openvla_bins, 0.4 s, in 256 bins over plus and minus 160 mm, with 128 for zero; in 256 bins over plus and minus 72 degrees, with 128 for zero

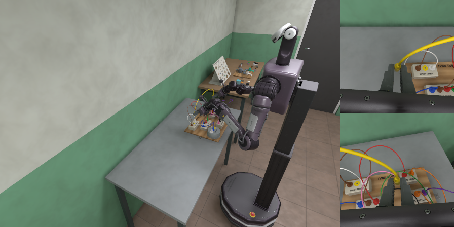R 394 -153 1683, -56 34 76, 60 -47 65, 11. L 197 -1 1468, -56 35 75, 60 -45 66, 11. Base. Camera 1095, -4 -83 -56

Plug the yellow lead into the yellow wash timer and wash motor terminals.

128 128 129 128 128 128 0 128 128 128 128 128 128 0 132 67 130
